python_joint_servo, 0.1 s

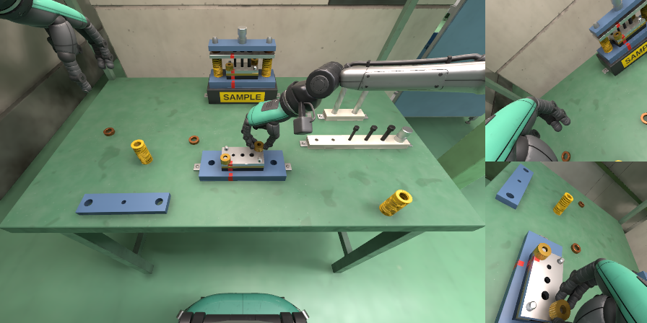R joints 109 42 -114 102 107 -35 -22, 500 -43 76, 4 0 -100, 32 95 1, 17, tips 15 30 124, 24 63 125, 6 62 125, -10 41 58, -21 41 53. L joints 96 71 -67 113 -106 82 -140, 517 287 260, -1 1 -100, -100 0 1, 71, tips 15 -4 124, 24 -89 125, 6 -89 125, -10 -40 66, -21 -39 59. Torso joints 238. Base. Head 0 44. Camera 137 0 462, 62 0 -79, 0 -100 0
right.servo_j([1.901, 0.727, -1.998, 1.781, 1.861, -0.615, -0.379])
right.gripper.move(0.017)
right.move_thumb(0.015, 0.030, 0.124)
right.move_index(0.024, 0.063, 0.125)
right.move_middle(0.006, 0.062, 0.125)
right.move_ring(-0.010, 0.041, 0.058)
right.move_little(-0.021, 0.041, 0.053)
left.servo_j([1.668, 1.239, -1.171, 1.964, -1.857, 1.435, -2.440])
left.gripper.move(0.071)
left.move_thumb(0.015, -0.004, 0.124)
left.move_index(0.024, -0.089, 0.125)
left.move_middle(0.006, -0.089, 0.125)
left.move_ring(-0.010, -0.040, 0.066)
left.move_little(-0.021, -0.039, 0.059)
torso.move(0.238)
base.move(0.000, 0.000, 0.000)
head.move(0.001, 0.771)

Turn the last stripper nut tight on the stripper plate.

right.servo_j([2.033, 0.706, -2.140, 1.893, 1.513, -0.510, 0.226])
right.gripper.move(0.003)
right.move_thumb(0.017, 0.050, 0.117)
right.move_index(0.022, 0.052, 0.122)
right.move_middle(0.006, 0.053, 0.121)
right.move_ring(-0.010, 0.042, 0.057)
right.move_little(-0.021, 0.042, 0.051)
left.servo_j([1.670, 1.237, -1.170, 1.963, -1.857, 1.436, -2.441])
left.gripper.move(0.070)
left.move_little(-0.022, -0.039, 0.059)
torso.move(0.237)
